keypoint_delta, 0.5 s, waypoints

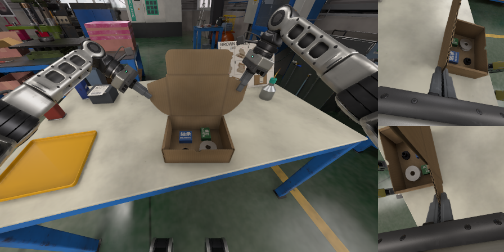R 197 224 461, -34 94 -1, 1 1 100, 2. L -163 254 458, 71 70 1, 2 -1 -100, 2. Base. Head 0 43. Camera 450, 0 68 73, 100 0 0

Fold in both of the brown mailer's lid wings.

R492498473500501531513502519 L515498445492503565480503553 E501500
